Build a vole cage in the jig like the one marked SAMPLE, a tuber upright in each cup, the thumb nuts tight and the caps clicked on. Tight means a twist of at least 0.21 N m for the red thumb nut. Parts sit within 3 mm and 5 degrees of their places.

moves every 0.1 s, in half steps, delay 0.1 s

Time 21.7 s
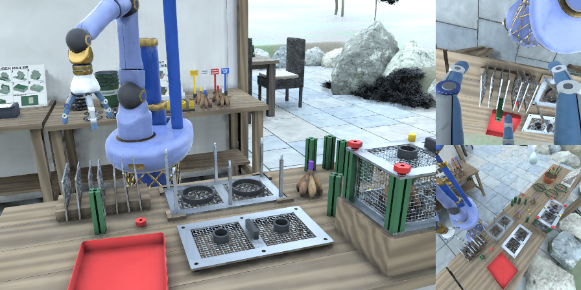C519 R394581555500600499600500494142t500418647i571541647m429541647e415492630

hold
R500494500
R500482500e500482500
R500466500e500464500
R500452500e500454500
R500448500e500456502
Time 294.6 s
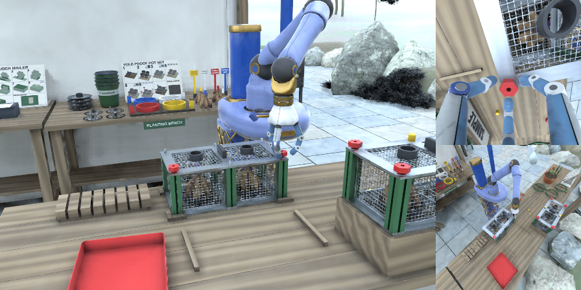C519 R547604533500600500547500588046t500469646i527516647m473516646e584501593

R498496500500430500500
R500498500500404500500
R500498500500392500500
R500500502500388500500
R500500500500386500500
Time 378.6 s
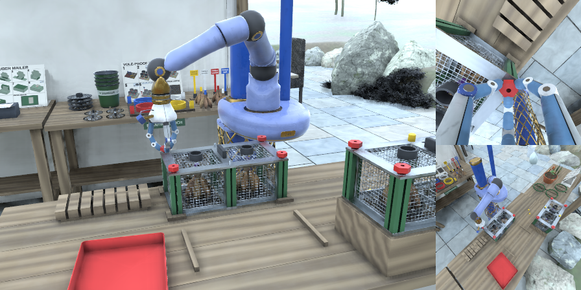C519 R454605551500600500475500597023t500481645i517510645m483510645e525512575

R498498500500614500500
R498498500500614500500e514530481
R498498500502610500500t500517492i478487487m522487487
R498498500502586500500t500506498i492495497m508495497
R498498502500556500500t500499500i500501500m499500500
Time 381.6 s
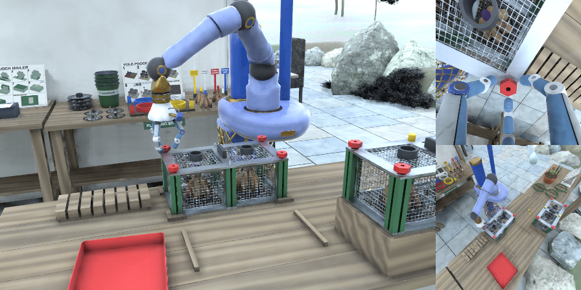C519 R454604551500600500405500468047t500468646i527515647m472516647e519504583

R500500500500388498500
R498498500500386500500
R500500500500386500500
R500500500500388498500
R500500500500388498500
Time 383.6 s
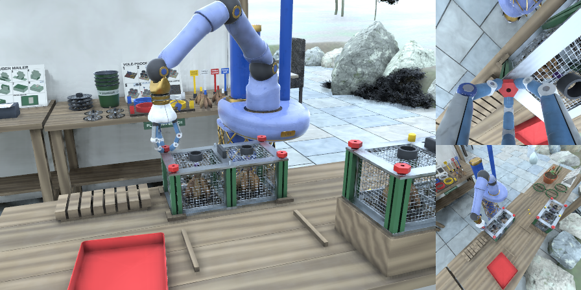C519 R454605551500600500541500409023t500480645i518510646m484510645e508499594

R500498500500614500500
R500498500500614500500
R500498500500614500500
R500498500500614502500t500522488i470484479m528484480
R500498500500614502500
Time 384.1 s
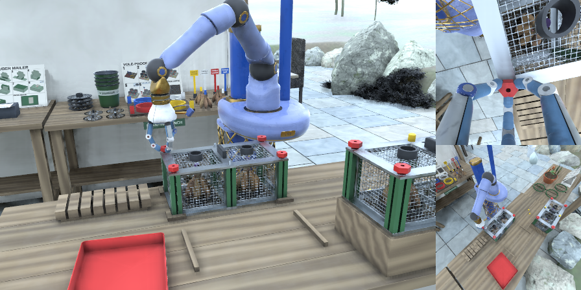C519 R454605551500600500442500418023t500480645i517510646m484509645e514501587

R500498500500614500500t500523487m529484479
R500498500500614500500e523520472
R500498498500614500500
R500498498502614500500
R500498500502614500500
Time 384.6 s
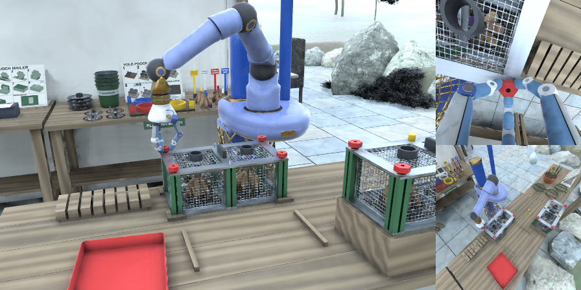C519 R454605551500600500400500508023t500480645i517510646m483509645e520505581

R500498498500614502500
R500498498500614502500
R498498500500612502500
R498498500502614500500e520528478
R498498500500614500500
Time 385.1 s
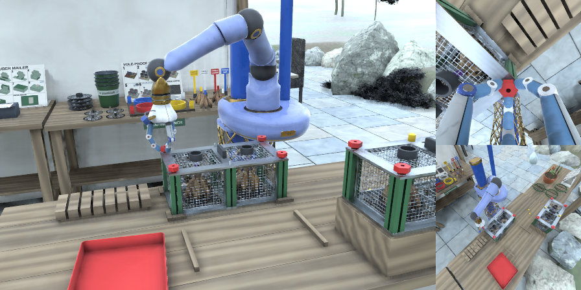C519 R454605552500600500456500590023t500480645i517510646m483510645e524510576

R498498500500614500500
R500498500500616500500
R498498500502616500500
R498498500502610500500t500517491i476487485m523487485e512528483
R498498500502586500500t500506497i491495496m509495496
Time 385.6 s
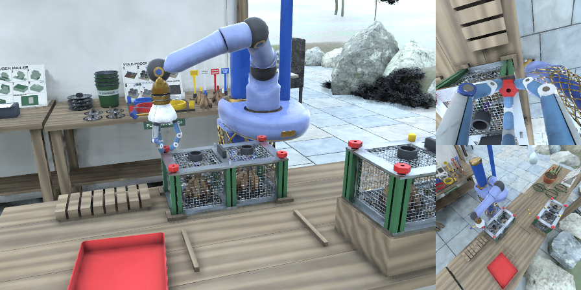C519 R454605551500600500555500584023t500481645i517510646m484510645e528517571

R498498500500556500500t500499500i501500500m499500500
R498498502500528500500t500499500i501500500m499500500
Rt500498500i501500500m499500500
Rt500498500i501501500m499500500
R500500500500500500500t500494500i505503499m495502499
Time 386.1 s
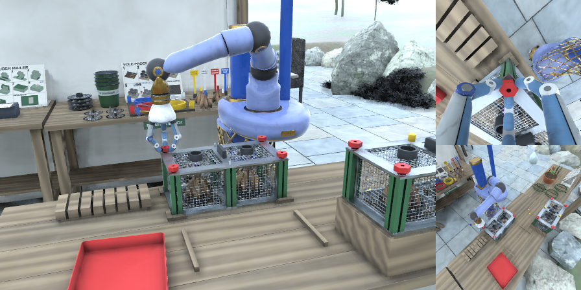C519 R453605552500600500581500559028t500478645i519511646m481512646e529520569

Rt500491501i508504500m491504500
Rm491504500
Rt500495501m495503501
R500500500500498500500
R502498500500482500500
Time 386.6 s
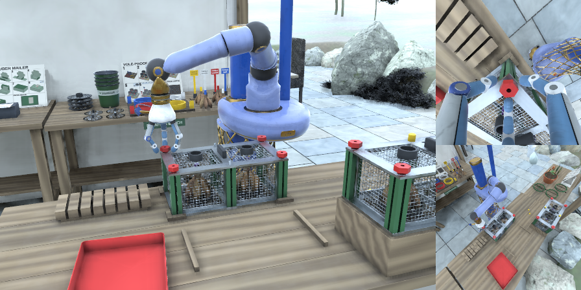C519 R453605551500600500581500559046t500469646i527515646m472516646e529520569

R502496500500462500500t500499500
R502496500500430500500
R500498500500402500500e493482511
R500498500500390500500
R500498500500386500500
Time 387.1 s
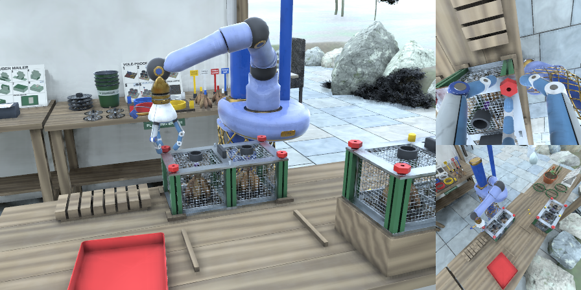C519 R454604551500600500536500593047t500468646i527515646m472516647e528517571

R500498500498386500500
R498500500498388500500
R500500500500388500500e485480515
R500500500500388500500
R500500500500386500500
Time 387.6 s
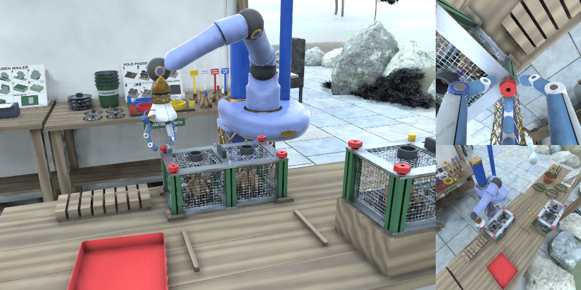C519 R454604551500600500438500579047t500468646i527515646m472516647e525511576

R500498502500388498500
R500498500500388498500
R500498500500388500500e482484520
R500500500500386500500
R500500500500386498500
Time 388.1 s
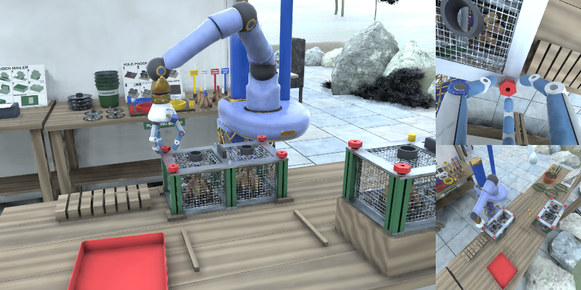C519 R454604551500600500401500488047t500468646i527515646m472516647e520505581

R498498500500386498500
R500500500500388500500
R500500500500388500500
R500500500500388498500e482490518
R500498500500388498500
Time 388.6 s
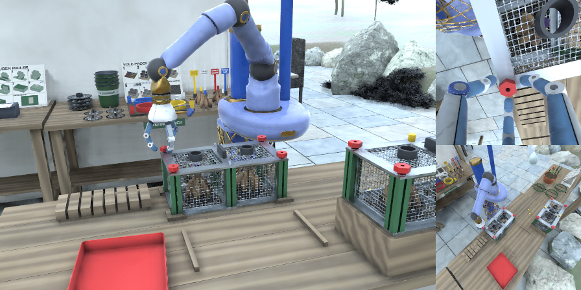C519 R454604551500600500459500409047t500468646i527515646m472516647e514501587

R500500500500386498500
R500500502500386500500
R500500500500386500500
R500500500500388498500
R500502500500392498500t500502500i498499500m502498500
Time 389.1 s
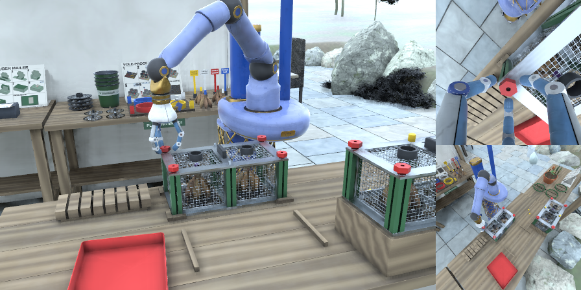C519 R454604551500600500558500418047t500468646i527515646m472516647e509499593

R500504500498410500500t500508500i493496500m507495500
R500504500498434500500t500511500i490494500m510494500
R500502500500464500500t500511500i491495500m510494500
R500500500500490500500t500507498i491495497m510495496
R500498500500516500500t500515493i480489489m520489489
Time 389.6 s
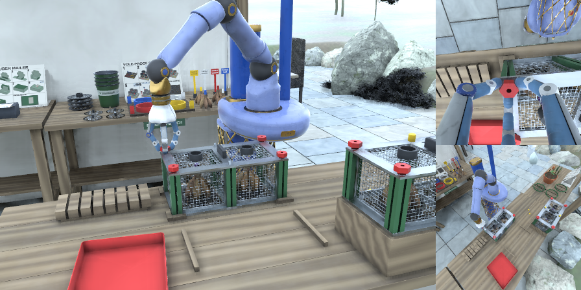C519 R454605551500600500594500466027t500479647i519511647m481511647e504498597

R500498500500538500500i480488488m519489488
R500498500500570500500i481490490m517490490
R500498500500598500500t500514493i480490488m518489489e524506476
R502498500500614500500t500515492i478489487m520488488
R502498500500614502500t500518490i475487484m523486485
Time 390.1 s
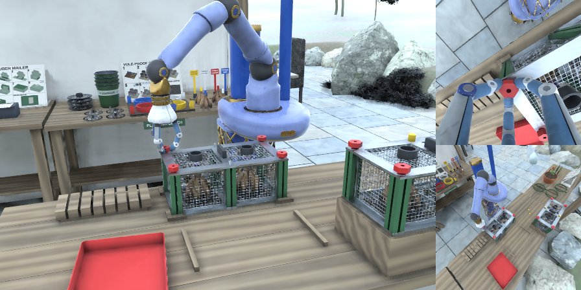C519 R454605551500600500560500420023t500480645i518510646m483510646e507499594

R500496500500614502500t500521488i472485481m526485482
R500496500500614500500t500523487i470484479m528483479
R500496500500614500500i469484478m529483479
R500496500500616500500
R502496498500614500500
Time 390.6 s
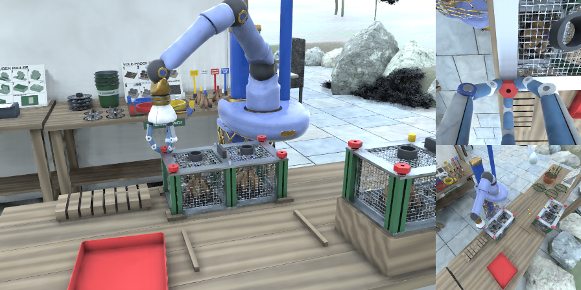C519 R454606551500600500461500408023t500481645i518509645m483509645e513501588

R502496498500614500500
R500496498502614500500e528518473
R500496498502614500500i471484479
R500496498500614502500
R500496500500614502500
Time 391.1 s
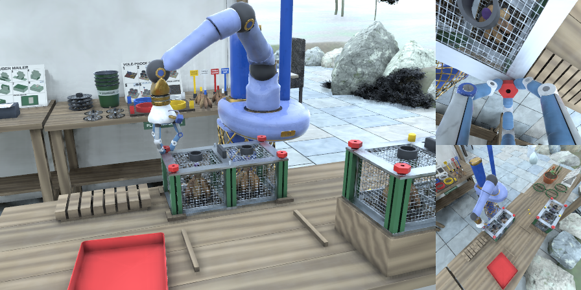C519 R454606551501600500401501487023t500480645i517510645m483509645e518505582

R500496500500614502500
R500496498500614500500
R500496498500614500500e522526476
R500496498500614500500
R500496498502614502500
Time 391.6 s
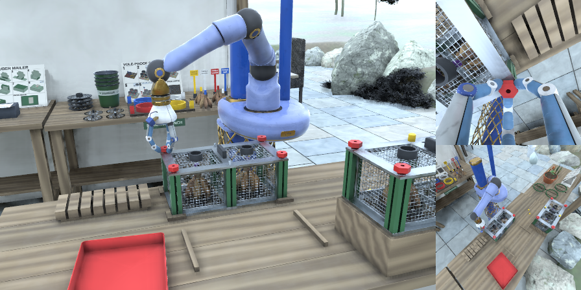C519 R454606551501600500438501579023t500481645i517510645m483509646e523510576

R500496500502614502500
R500496500500616500500
R500496500500616500500
R500496500500614500500e514528483
R500496500502610502500t500517491i478487486m523487486
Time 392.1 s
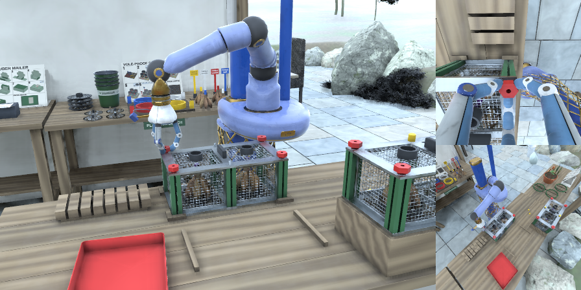C519 R454606551500600500537500593023t500481645i517510645m483510646e528516572

R500496500502586500500t500506497i492495496m508495496
R500496500500558500500t500499500i500501500m499500500
R500496500500528500500t500499500i500501500
R502498500500510500500t500498500i500501500m498500500
Rt500498500i500501500m498500500
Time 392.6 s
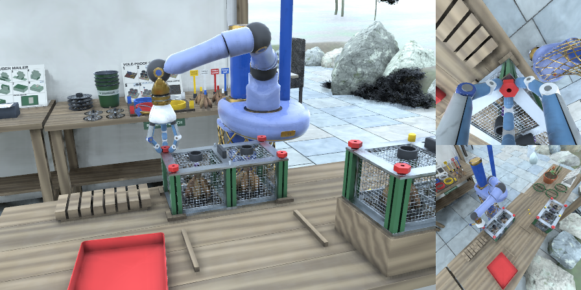C519 R454605551500600500581500559027t500479645i520511646m482511646e530521569

Rt500494500i504503499m494503500
Rt500491501i508505500m492505500
hold
Rt500495501i505503501
R500498502500496500500
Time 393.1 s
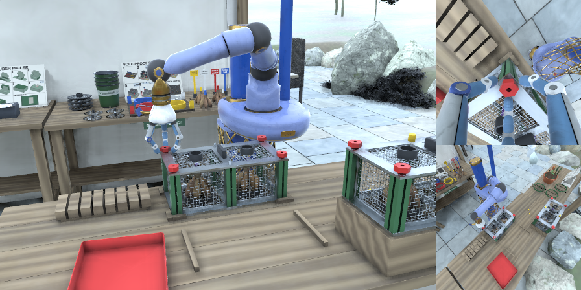C519 R454605551500600500581500559044t500470646i527516646m474515646e530521569

R498496502500482500500
R498494502500462500500t500499500m499500500
R498494500500428500500
R500496500500400500500e491480511
R500498500500386500500
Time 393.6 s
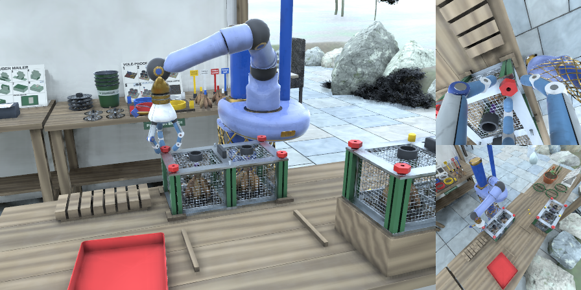C519 R453605551500600500553500585048t500468647i528516647m472516646e529518571

R500500500500384500500
R500500500498382500500
R500498500498382500500e486476517
R500498500500382500500
R500500500500382500500
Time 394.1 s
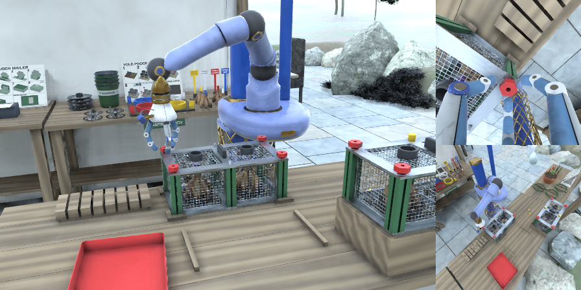C519 R454604551500600500452500588048t500468646i528516647m472516646e526512575

R498500502500382498500
R500498502500382498500
R500498500500382500500
R500500500500382500500e482482520
R500500500500382498500
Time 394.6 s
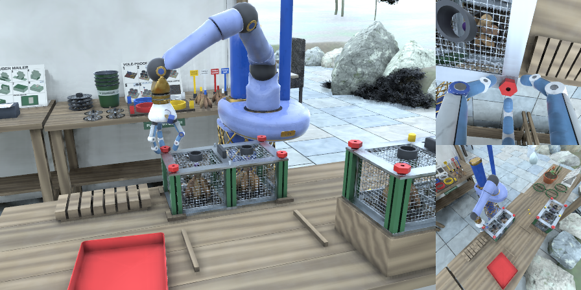C519 R454604551500600500400500499048t500468646i528516647m472516646e520506581

R500500500500382498500
R500498500500384500500
R500498500500382500500
R500498498500382498500
R500500500500382498500e480492520
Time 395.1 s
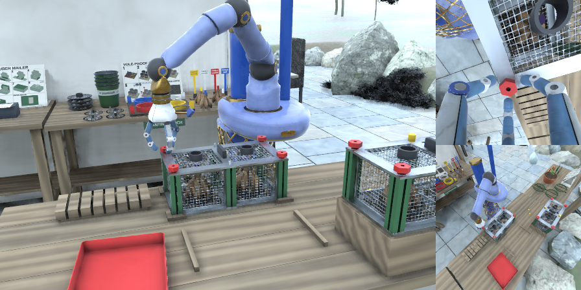C519 R454604551500600500453500412048t500468646i528516647m472516646e515501587

R500500500500384498500
R500500500500382500500
R498500500498382500500
R500500500500384498500
R500500500500384498500
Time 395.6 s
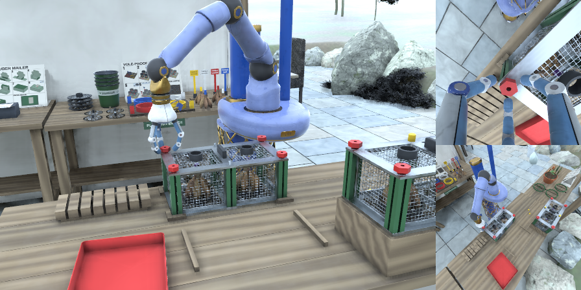C519 R454605551500600500555500417048t500468646i528516647m472516646e509499593

R500500500500384500500
R500498500500382500500
R502498500500382498500
R500500500500382498500e480498518
R500504502500386498500t500503500i497498500m502499500
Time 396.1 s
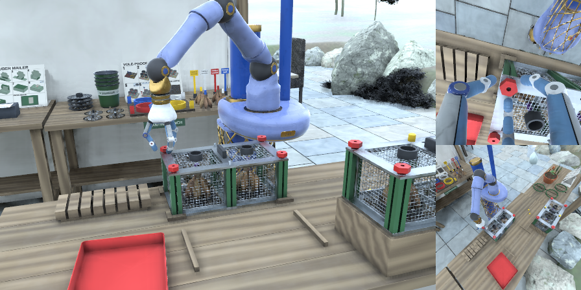C519 R454604551500600500600500508048t500468646i528516647m472516646e502498599

R500504500500406500500t500508500i492496500m507496500e474502525
R500504500498434500500t500512500i489494500m510495500
R498502500498464500500t500511500i491494500m510495500e480502520
R500500500t500507498i491494496m508495497
Rt500515492i480488488m520489489
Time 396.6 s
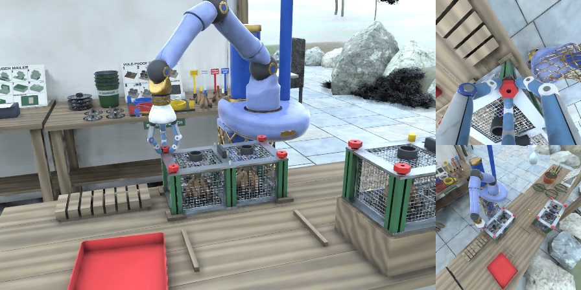C519 R454605551500600500575500566027t500480647i519511647m481511647e497498604

Rt500517491i477486485m523487486
Rt500520489i474485483m526485483
Rt500524486i469482477m531482478
R500498500500504500500i468482477m531482477e495500507
R500498500500518500500t500524486e493502507
R500496500500538500500
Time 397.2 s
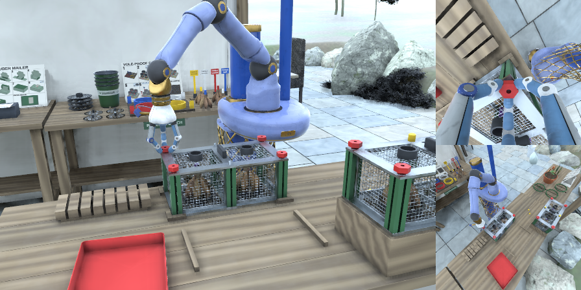C519 R454606551500600500577500564022t500481645i517509646m483510645e496499605

R500496500500570500500
R500498500500600500500
R500496500500614502500
R500496500500616502500
R500496500500618500500
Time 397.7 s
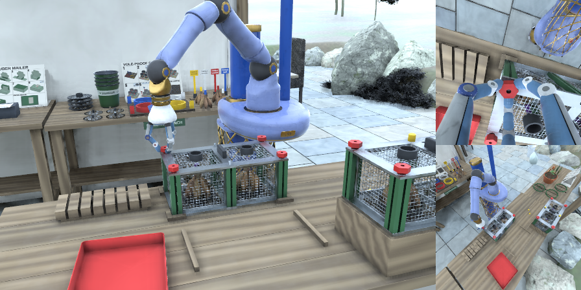C519 R454606551500600500600500492022t500481645i517509646m483510645e499498602

R500496500500618500500
R500496500502616502500
R500496498502616502500
R500496498500618500500
R500496500500618500500
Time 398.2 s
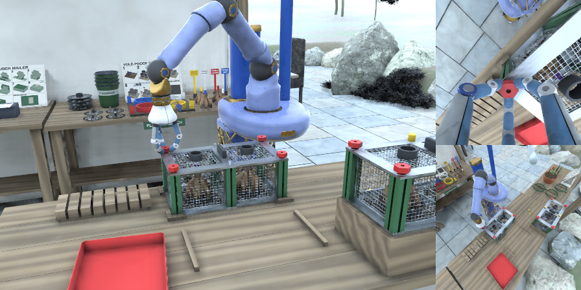C519 R454606551500600500540500408022t500481645i518509646m483510645e505499596

R500496500500616502500t500525486i467484476
R500496500500616502500
R498496500500618502500
R498496500500618500500
R498496500500618500500
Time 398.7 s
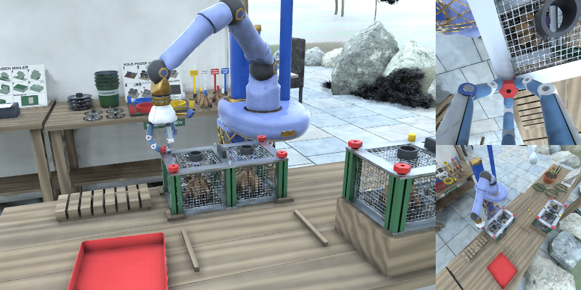C519 R454606551500600500439500420022t500481645i517509646m483510645e510500591

R498496500502616500500e527514471
R498496500502616502500
R498496500500618502500
R498496500500618502500
R498496500500616500500
